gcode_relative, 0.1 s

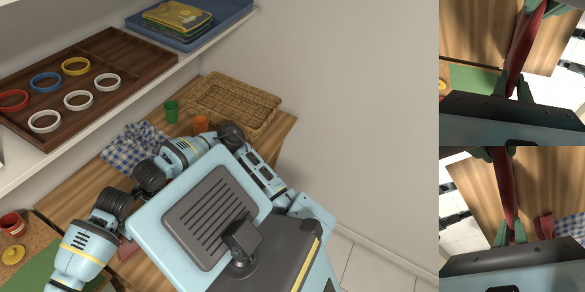R 477 -37 984, 4 0 -100, 100 -2 4, 12. L 487 77 983, 4 0 -100, -100 1 -4, 21. Base. Camera 74 288 1867, 33 -59 -74, -83 -56 7

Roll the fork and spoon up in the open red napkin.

T1 G91 G1 X6.3 Y0.2 Z-0.5 A0.1 B-0.1 C0.2 S10.0
T2 G91 G1 X6.0 Y0.1 Z-0.3 A0.2 B-0.6 C-0.1 S19.1
